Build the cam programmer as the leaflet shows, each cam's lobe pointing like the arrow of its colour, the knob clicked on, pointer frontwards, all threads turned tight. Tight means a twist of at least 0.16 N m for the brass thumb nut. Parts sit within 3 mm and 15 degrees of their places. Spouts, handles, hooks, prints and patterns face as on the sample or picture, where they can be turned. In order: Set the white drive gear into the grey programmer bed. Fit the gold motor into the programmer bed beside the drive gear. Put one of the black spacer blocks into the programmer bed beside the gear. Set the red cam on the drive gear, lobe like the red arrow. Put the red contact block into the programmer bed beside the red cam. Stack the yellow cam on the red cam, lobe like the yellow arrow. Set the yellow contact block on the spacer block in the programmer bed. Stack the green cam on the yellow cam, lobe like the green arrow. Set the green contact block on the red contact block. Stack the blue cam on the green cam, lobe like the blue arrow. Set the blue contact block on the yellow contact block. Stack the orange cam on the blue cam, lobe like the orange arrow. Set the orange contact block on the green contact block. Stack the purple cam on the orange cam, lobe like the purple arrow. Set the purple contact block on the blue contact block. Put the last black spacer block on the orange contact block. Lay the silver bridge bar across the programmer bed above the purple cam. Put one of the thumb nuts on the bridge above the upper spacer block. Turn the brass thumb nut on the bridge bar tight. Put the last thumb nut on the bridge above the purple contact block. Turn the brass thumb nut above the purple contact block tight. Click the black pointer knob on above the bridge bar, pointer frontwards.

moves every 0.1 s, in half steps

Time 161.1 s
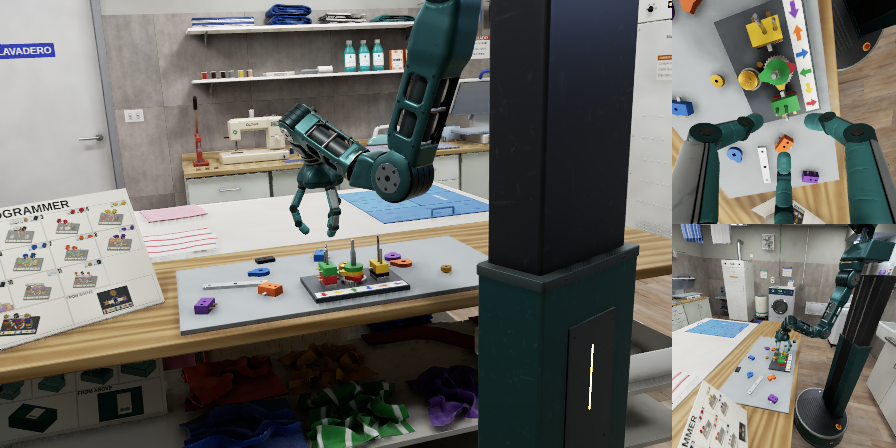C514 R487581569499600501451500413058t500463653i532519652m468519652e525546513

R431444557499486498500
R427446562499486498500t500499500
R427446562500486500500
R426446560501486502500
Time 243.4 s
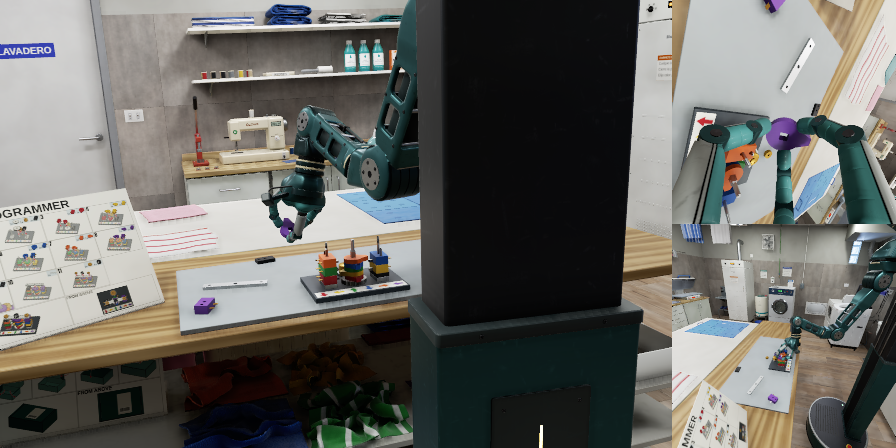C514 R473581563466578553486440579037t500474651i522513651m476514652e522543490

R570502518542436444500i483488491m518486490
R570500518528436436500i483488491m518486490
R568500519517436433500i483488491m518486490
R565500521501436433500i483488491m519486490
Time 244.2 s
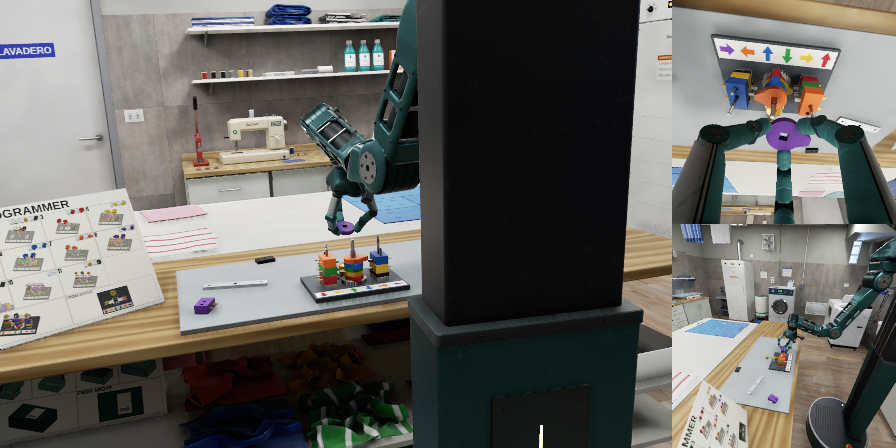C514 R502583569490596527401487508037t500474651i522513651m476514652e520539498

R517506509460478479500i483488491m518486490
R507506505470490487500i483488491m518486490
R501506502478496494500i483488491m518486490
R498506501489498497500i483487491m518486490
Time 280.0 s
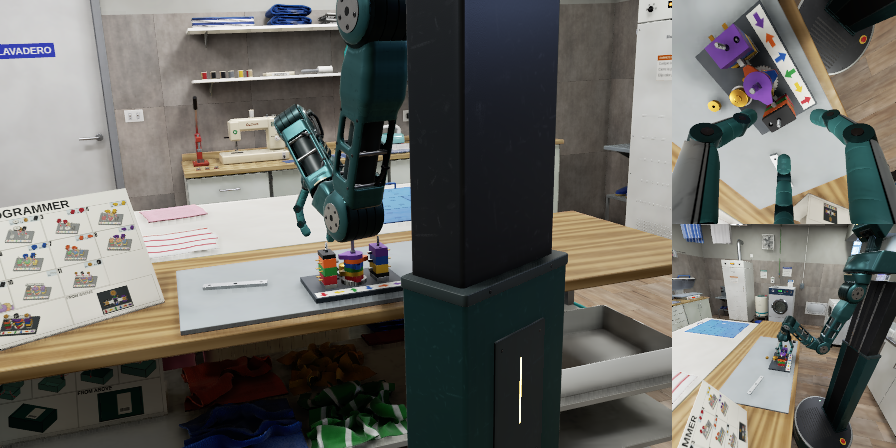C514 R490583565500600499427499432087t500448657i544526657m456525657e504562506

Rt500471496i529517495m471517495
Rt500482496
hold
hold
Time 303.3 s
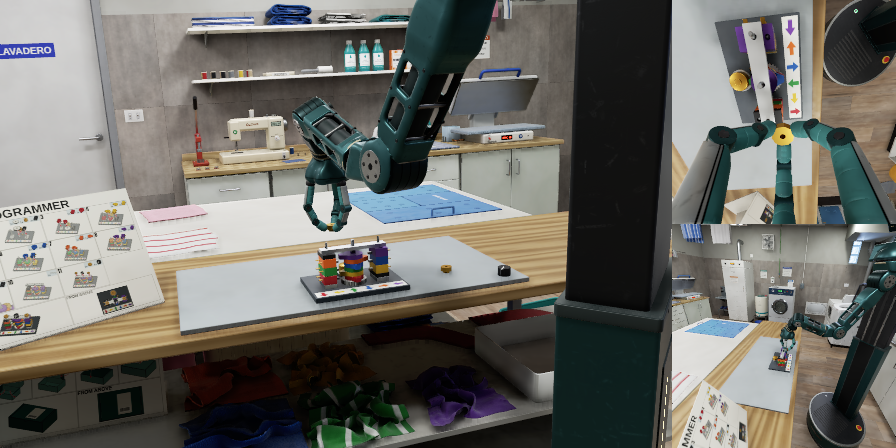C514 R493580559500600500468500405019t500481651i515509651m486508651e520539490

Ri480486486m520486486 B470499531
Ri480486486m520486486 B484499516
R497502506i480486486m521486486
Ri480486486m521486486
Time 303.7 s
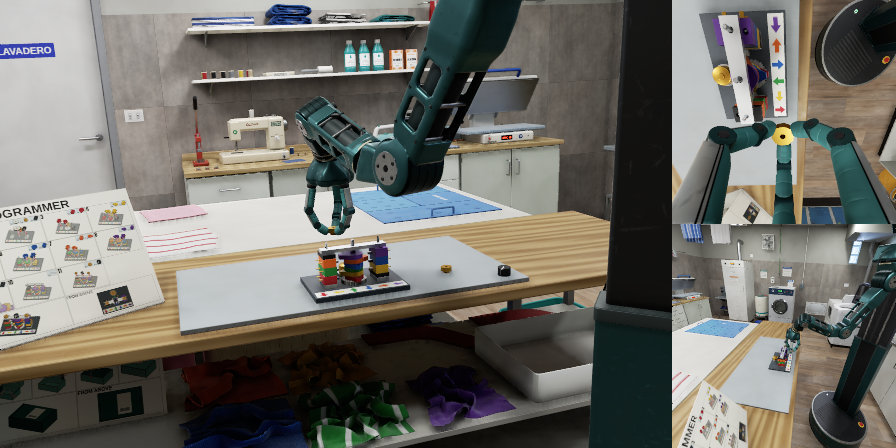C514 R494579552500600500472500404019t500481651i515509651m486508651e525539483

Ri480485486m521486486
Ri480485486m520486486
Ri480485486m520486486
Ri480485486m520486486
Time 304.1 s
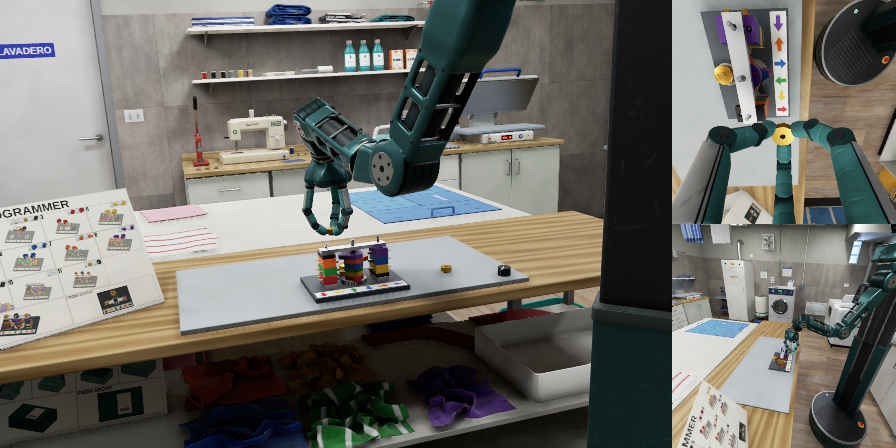C514 R493580553500600500472500404019t500481651i515509651m486508651e525539483

Ri480485486m520486486
Ri480485486m520486486
R497502502i480485486m520486486
Ri480485486m520486486
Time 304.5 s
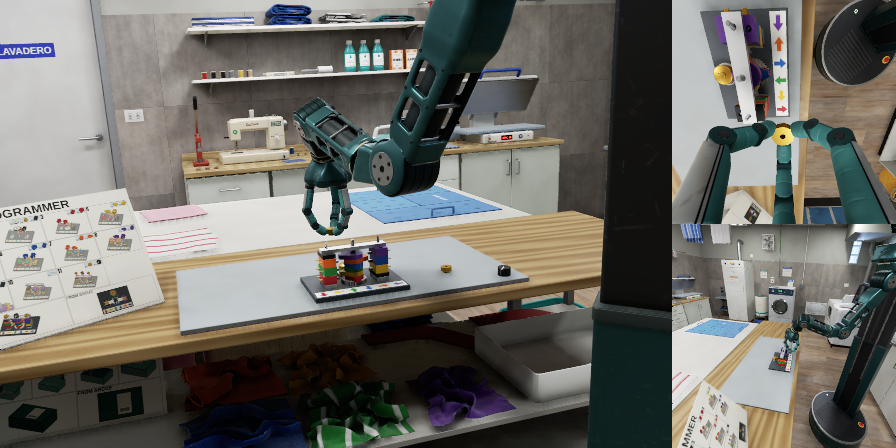C514 R493580553500600500472500404019t500481651i515509651m486508651e525539483

R499500507500492500500i480485486m520485486
R496500518500480500500i480485486m520485486
R492502534500466500500i480485486m520485486
R487506551500452500500i480485486m520485486
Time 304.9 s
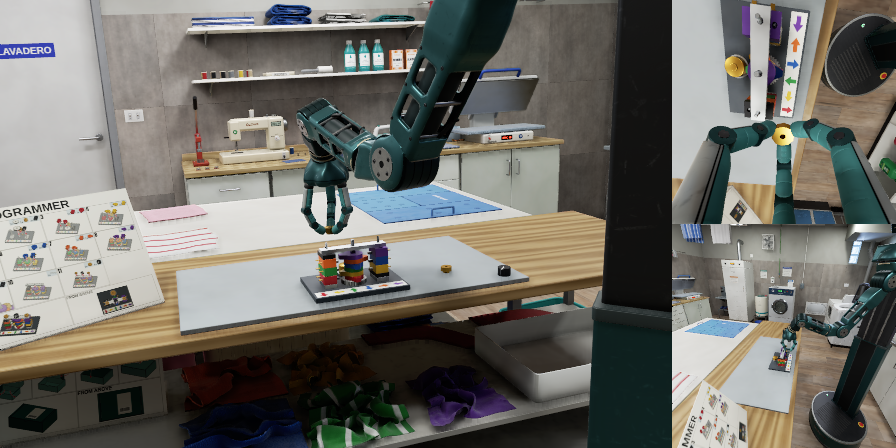C514 R492580558500600499491499400019t500481651i515509651m486508651e525537486

R487510553500450500500i480485486m520485486
R489510541503460501500i480485486m520485486
R494512526503472501500i481485486m520485486
R497512511501486502500i481485487m520485487
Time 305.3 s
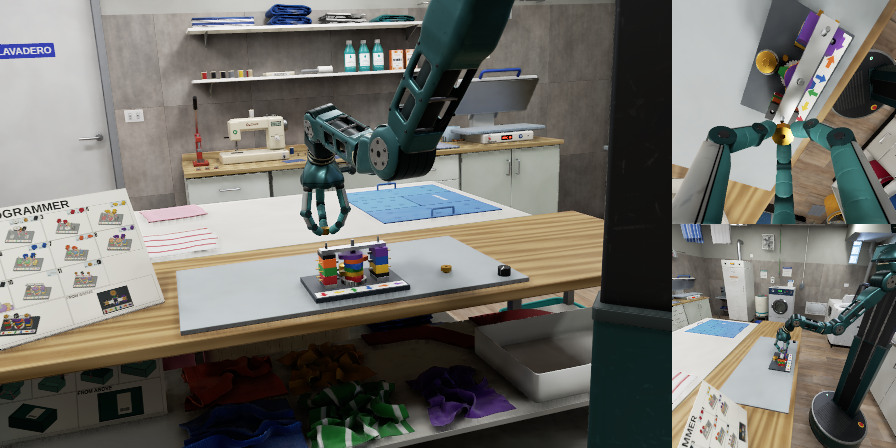C514 R490583567500600500518500402019t500481651i515509651m486508651e525534491

R499512503501494502500i481485487m520485487
R498508501i481484486m520485486
R498506501i481484486m520485486
Ri481484487m520485487
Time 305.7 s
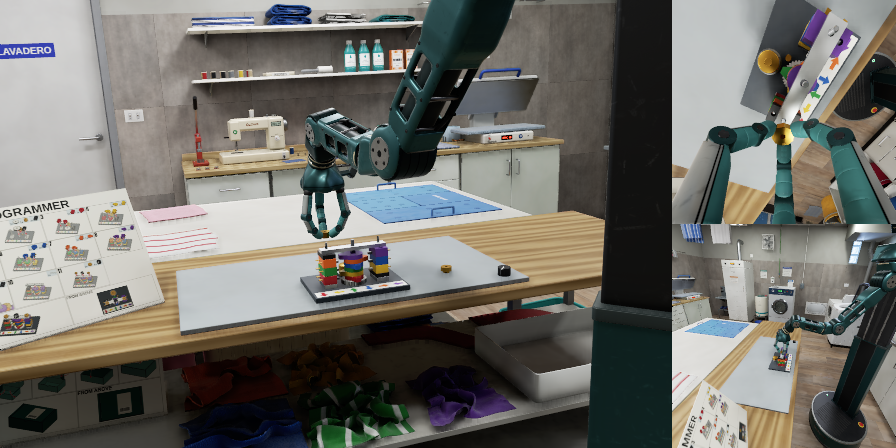C514 R489585567500600500520500402019t500481651i515509651m486508651e525534492

R500500500i481484487m519485487
Ri481484487m519485487
Ri481484487m519485487
Ri481484487m519485487
Ri481484487m519485487
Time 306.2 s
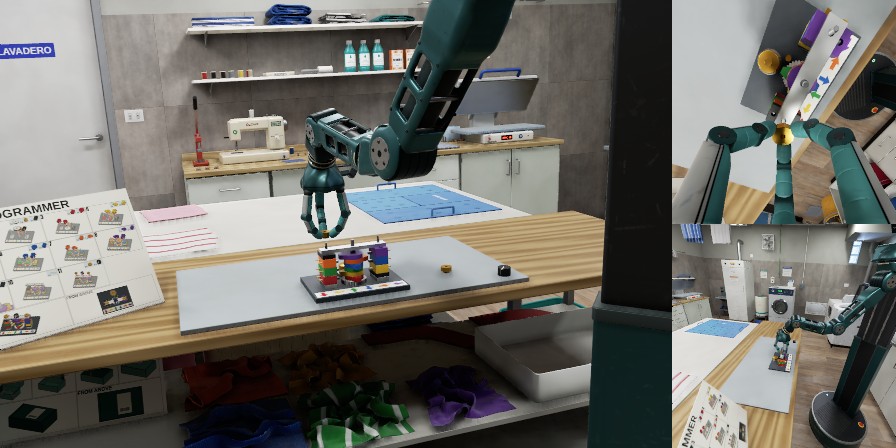C514 R489585567500600500520500402019t500481651i515509651m486508652e525534492

R501504497501500502500i482484487m519485487
R503508496504500503500i482484487m519485487
R503514496i482484487m519485487
R502518499i482484487m519485487
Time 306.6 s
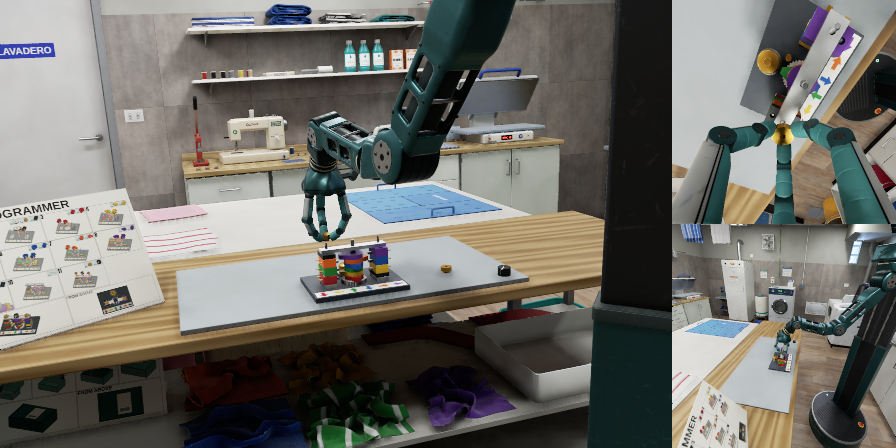C514 R490587566499600502519502402019t500481651i515509651m486508652e526535490

R500518500i482484487m519485487
R500516500500504500500i482484487m519485487
R499514498500520500500t500520489i481484486m519484486
R499504498500542500500i481484486m519484486
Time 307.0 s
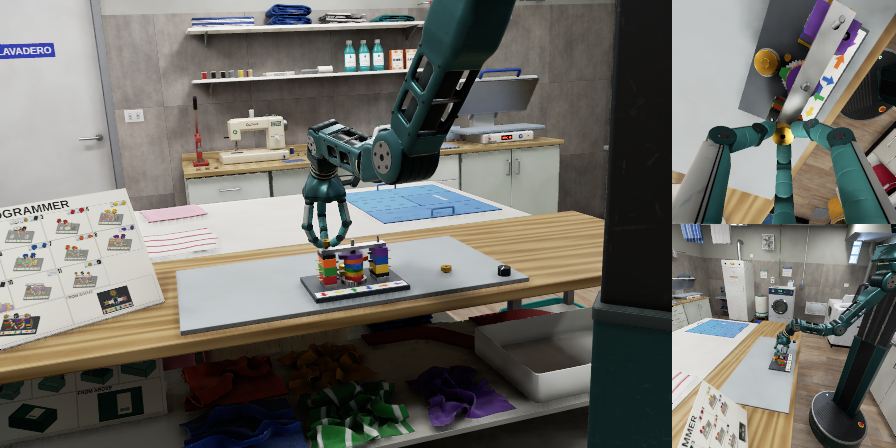C514 R490590567499600502513502401019t500481651i515509651m486508651e525535490

R499500498500566500500i481484486m519484486
R499500498500586500500i481484486m520484486
R497500499500594500500i481483486m520484486
R497500499499594498500t500521489i481483486m520484486
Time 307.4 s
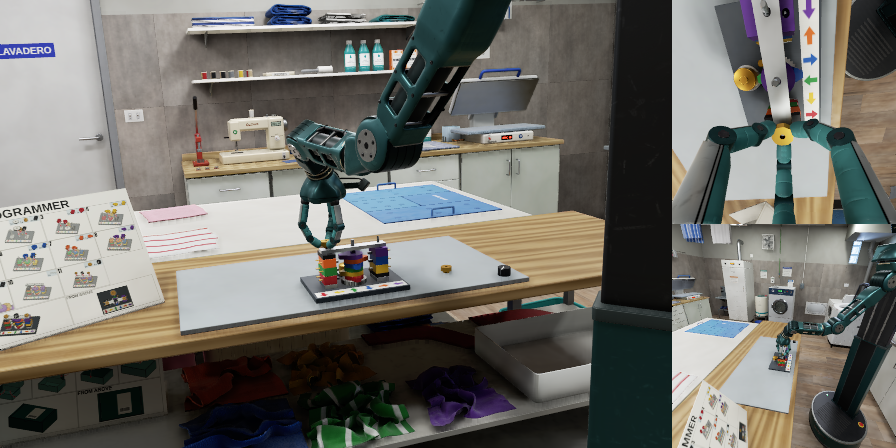C514 R489590567500600503456502410019t500481651i515508651m486508651e518529494

R498500501499582498500i481483486m520484486
R498500501500562500500i481483486m520484486
R500498500500534500500i481483486m520484486
Rt500520489i481483486m520484486
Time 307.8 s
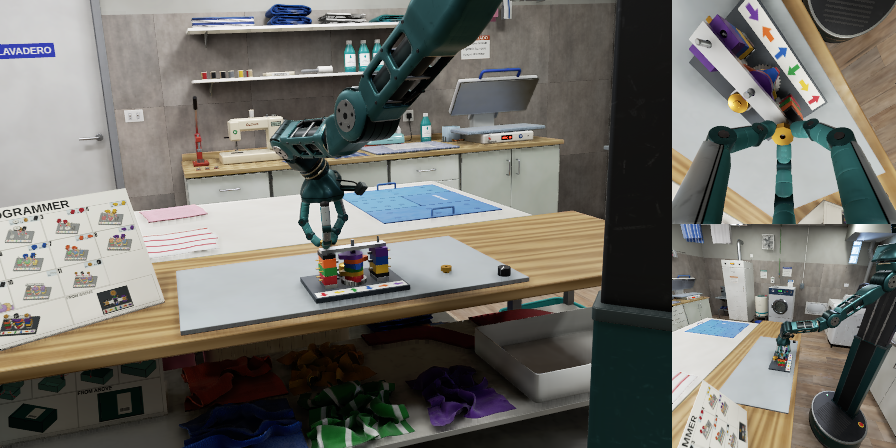C514 R489590567501600502420502440019t500481651i515508651m486508651e511518502

Ri481483486m520484486
Rt500521488i481483486m519484486
Rt500516492i485488490m515488490
R502500499498500501500t500506497i495495497m505495497
R503502501495498503500t500499500i501500500m499500500
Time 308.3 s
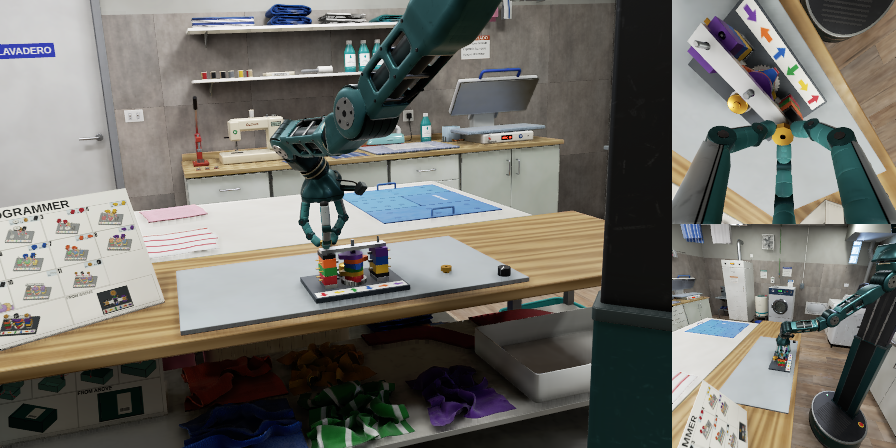C514 R489590567500600501420501440020t500480651i515509651m485509652e511518502

R503502501497496502500t500499500
R504500500498492501500t500498500i501501500m499501500
R503500501498480501500t500498500i501501500m499501500
R503500501497462502500t500497500i502501500m498501500
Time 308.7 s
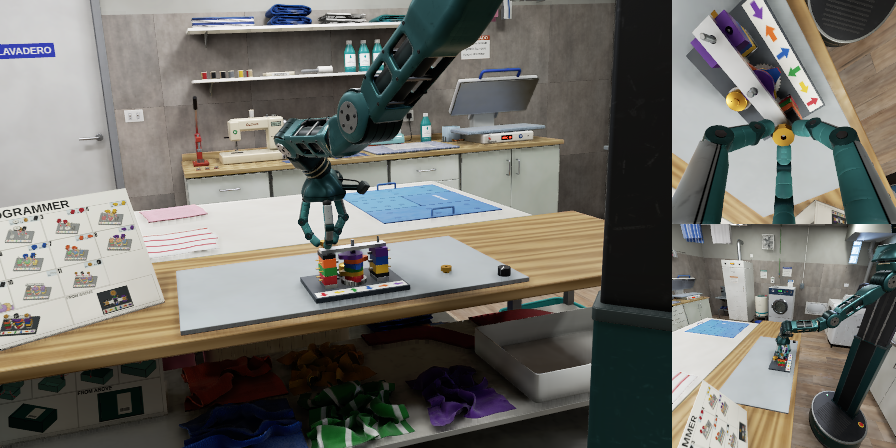C514 R489590567499600499428499431025t500478651i518510652m483510652e513520502

R503498501491434508500t500499500i502501499m498501499
R501496502481410511500m499501499
R500496504475400509500t500499500i502501500m497502500
R499498507474402508500t500500501i500500502m501500501
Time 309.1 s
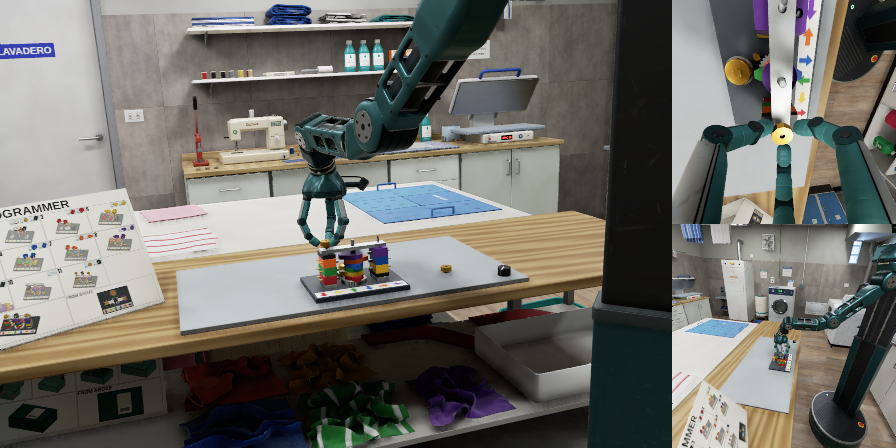C514 R490590567499598482486482403029t500476651i519511651m480511651e519524501

R498500505477416504500t500503501m502499501
R497500504481434499500t500503501i498499501
R499500503490464499500t500501500m501499500
R500500500498494501500t500505498i492495497m507496497
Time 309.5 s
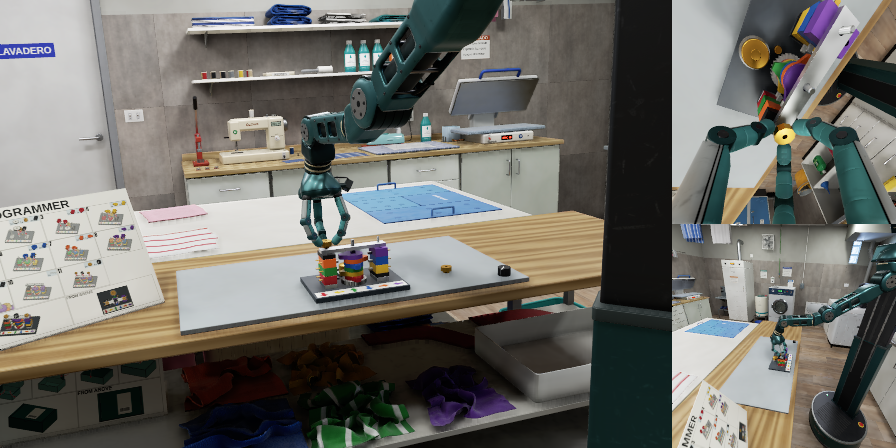C514 R490590568507596472524471407025t500479652i518510652m482510652e518515509

R501500497500524500500t500510495i486492493m514492493
R503500498500550500500t500507497i491495496m509495496
R503500498500578500500t500507497i491495496m509495496
R503498498500598500500t500508497i490494495m510494495
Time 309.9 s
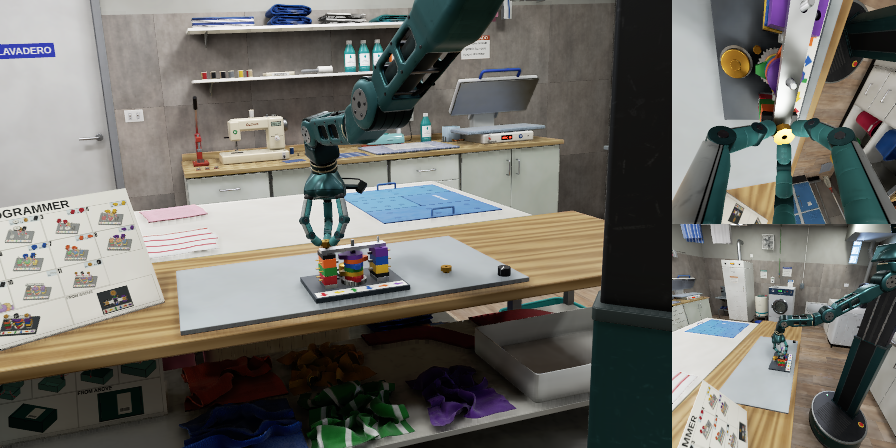C514 R490590567494596472481471406022t500480652i516509652m484509652e519515509

R505498497500608500500m511493495
R504498495500610500500t500509497i488493494m512493494
R503498496500608500500t500510496i487493493m513492493
R502498495499608498500t500509496i488493494
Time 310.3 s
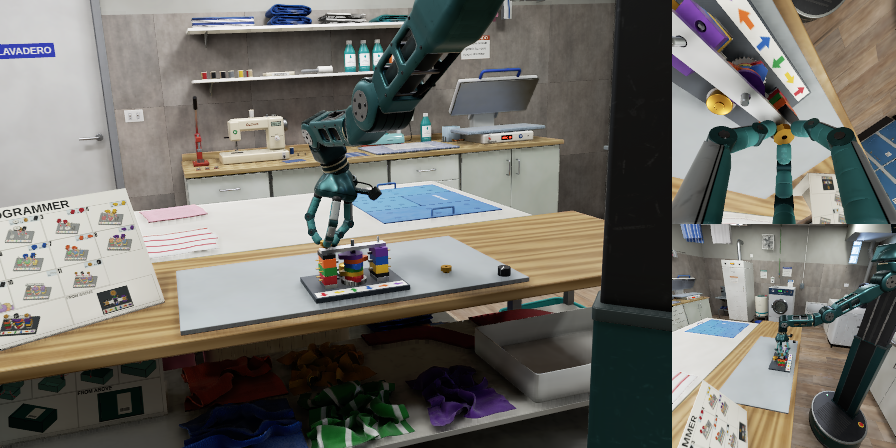C514 R490590567475596485418471451021t500481652i516509652m484509652e519516509

R502498495499610498500t500508497i490494495m511493494
R500498496500610500500t500507497i491495496m510494495
R500498496500608500500t500506497i492495496m509494495
R498498497500608500500t500506498m509495496
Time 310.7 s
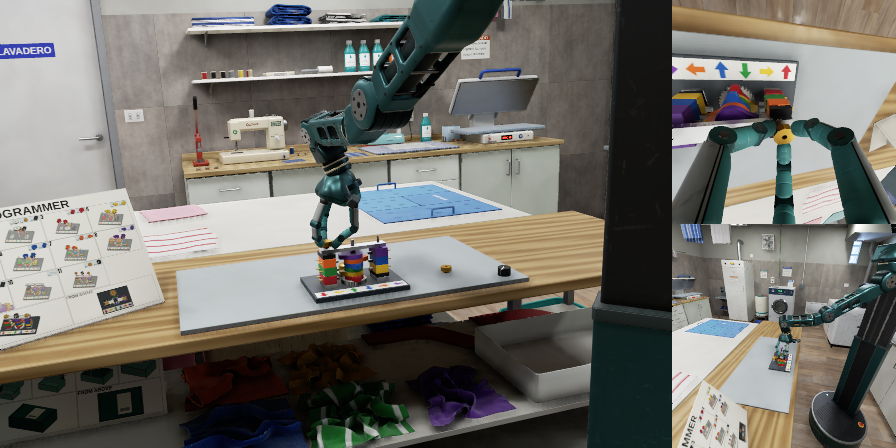C514 R490590567473596508408472527021t500480652i516509652m484509652e518515509

R498498497498610501500t500505498i493496496m508495496
R498498497499610503500
R496498497501608502500i493496497
R496498497500608500500m508495496
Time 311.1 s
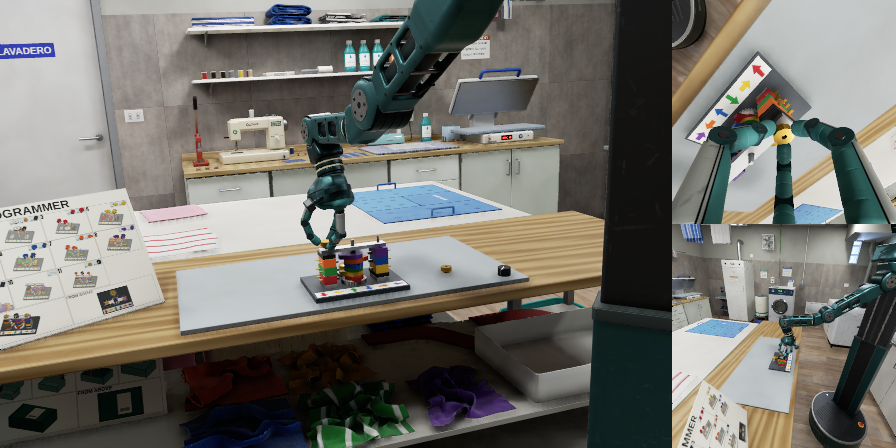C514 R490590567488596526459471586022t500480652i516509652m484509652e519515509

R497498499500608500500
R496500500500610500500
R496498500500610500500
R497498502501610502500t500505498i493496497m507495496
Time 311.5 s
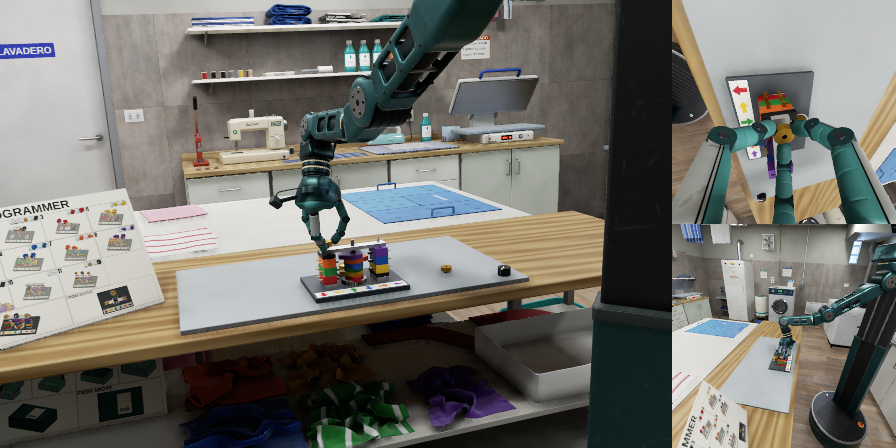C514 R489590567511596526536471589022t500480652i516509652m484509652e518514510

R497500504501610502500i494496497
R499498503501608502500t500504498m507495497
R499498503500608500500
R499500503500610500500
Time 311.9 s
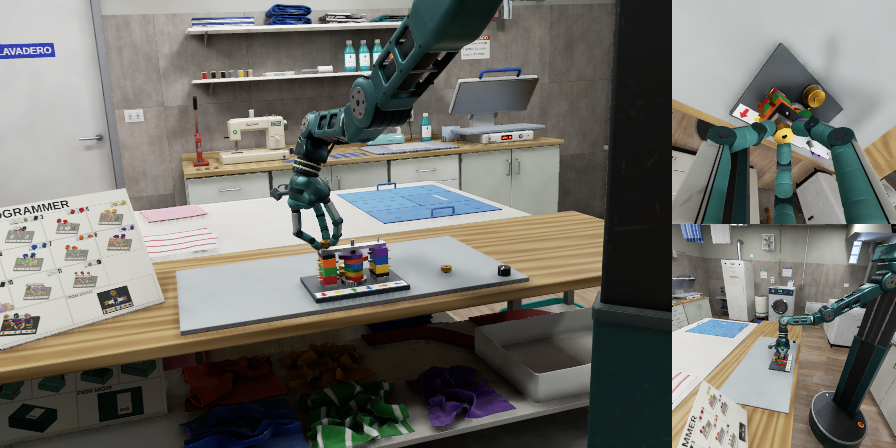C514 R489590567527596509590471533022t500480652i516509652m484509652e518514510

R500500504500610500500
R502498503501608502500t500505498i493496496m508495496
R502498503502608499500i492496496m508495496
R504498503502606499500t500506498m508495496
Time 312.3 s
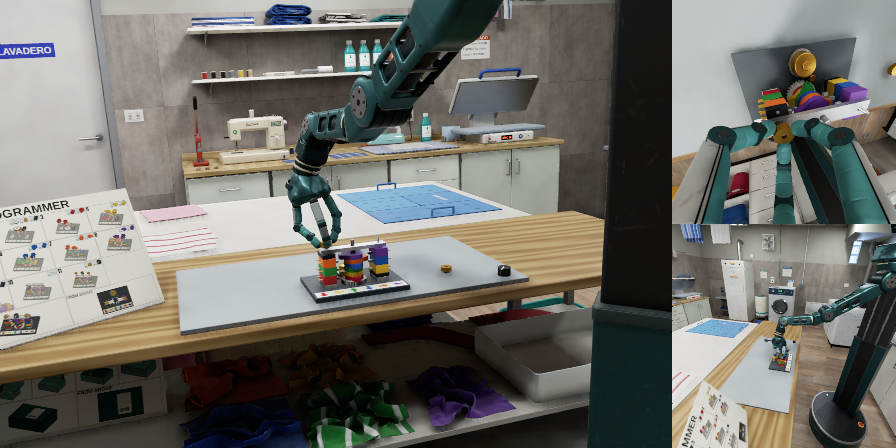C514 R489590567526596486585471457022t500480652i516509652m484509652e518514510

R503498501502590499500i492495496m509494495
R503498501502570499500m509494495
R502498499500540500500m508494495
R500498500
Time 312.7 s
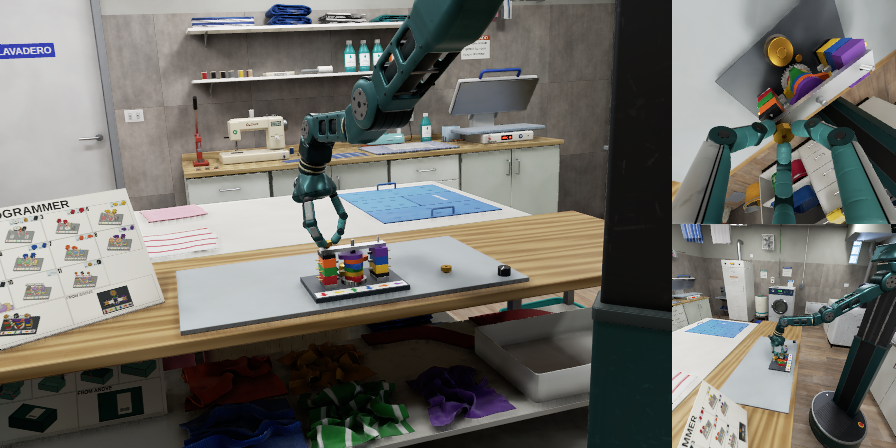C514 R489590567517596477559471425022t500480652i516509652m484509652e519515509

Ri493496497m507495496
hold
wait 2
R501498497t500505498m507495496
R501496497m507495496
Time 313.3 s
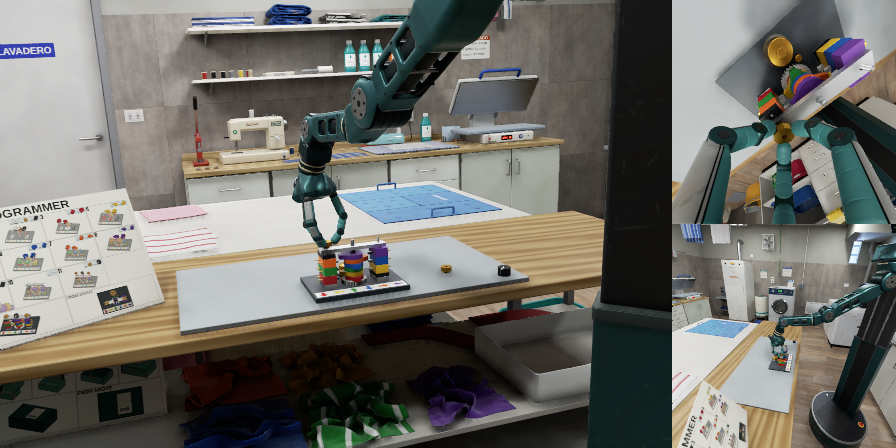C514 R489590567517596477560471425022t500480652i516509652m484509652e519515509

Rm507495497
Rm507495497
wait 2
Rt500502499i497498498m503498498
R501496497500498500500t500501500i499500500m499500500
R501496497500496500500t500499500i501500500
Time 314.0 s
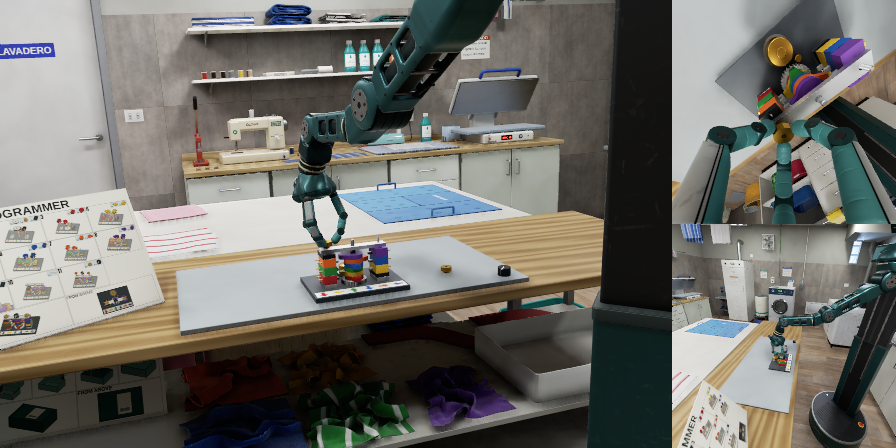C514 R489590567518596477560471425023t500479652i517510652m483510652e519515509

R499498498500490500500t500499500i501501500m499501500
R499498498500476500500t500498500i502501500m498501500
R499498498500458500500t500498500i503502500m497502500
R500500496500430500500t500497499i503502500m497502500
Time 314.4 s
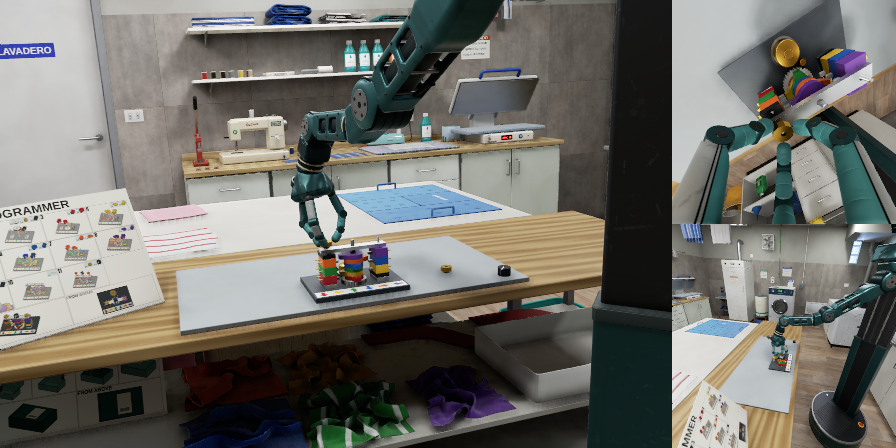C514 R489589567522596481573471438028t500476653i519511652m481511652e519515509

R500500496500404500500i503502500m497502500
R498500497500392500500t500499500
R498498497500392500500m498501500
R500498496500390500500
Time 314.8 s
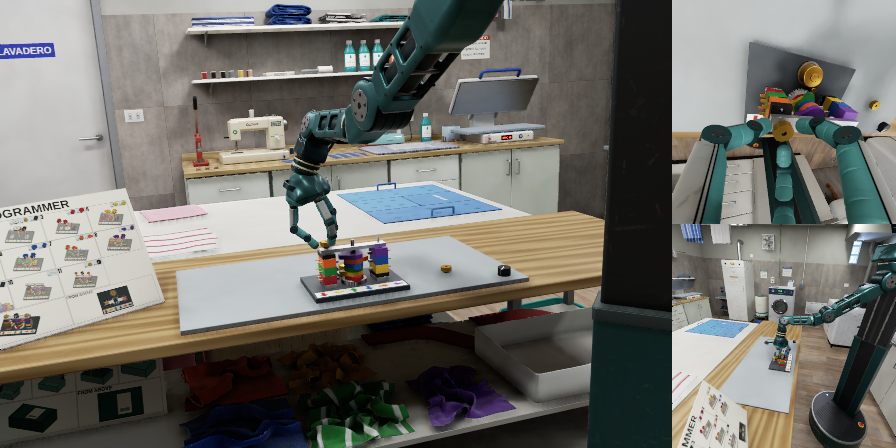C514 R489589567529596502596471506034t500474652i522512652m479512652e519516509

R503500496500390500500
R503500498500390500500
R503500498500392500500
R503500498500390500500
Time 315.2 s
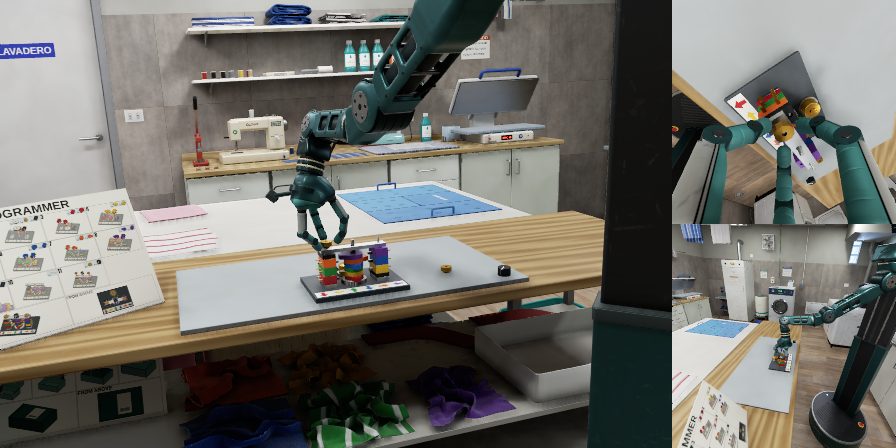C514 R490589567518596523560471575034t500475652i522513652m478513652e519516509

R503500498499390498500
R504498500499392498500
R503498501500392500500
R503500501500392500500
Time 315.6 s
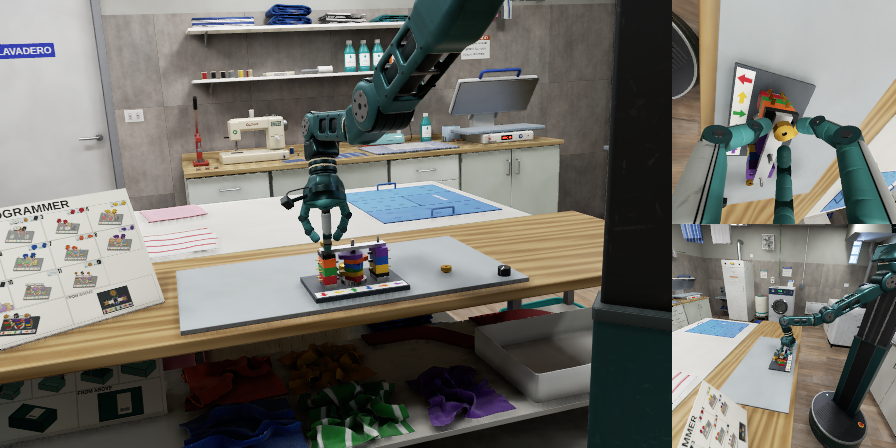C514 R490589567495596529485471595034t500475652i522513652m478513652e519516509

R503500501499390498500
R501500502499390498500
R501500502500390500500
R501500502500390500500
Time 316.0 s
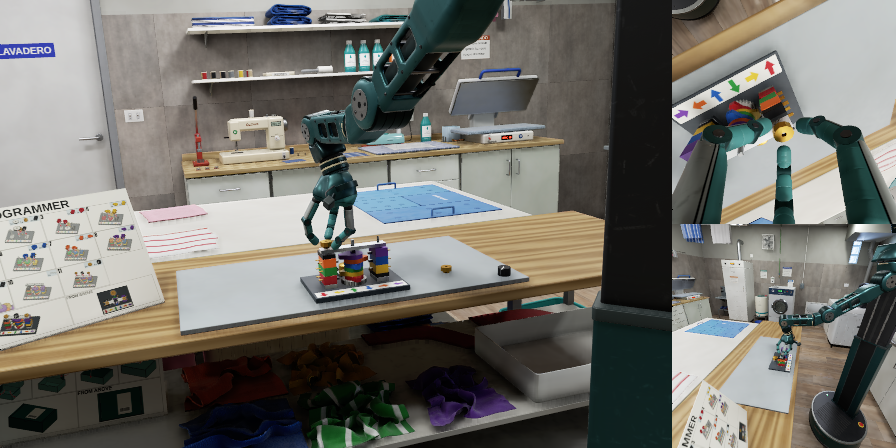C514 R490589567476596515420471552034t500475652i522513652m478513652e519515509

R500500504500392500500
R500498504500392500500
R499500503502390499500
R497502502502390499500
